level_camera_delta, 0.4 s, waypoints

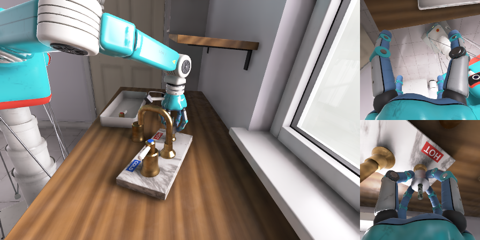R -1 297 552, 1 100 0, 49 0 87, 34, tips 0 -24 123, 25 0 123, 0 23 123, -23 0 123. L -425 81 1017, 0 100 0, 67 0 -74, 126, tips 0 73 123, 73 0 123, 0 -73 123, -73 0 123. Base. Camera 379, 4 44 90, 100 -9 0

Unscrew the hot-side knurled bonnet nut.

R499500500501589500506t500498499i502500500m500504500r496500500 L500500500 B500500500
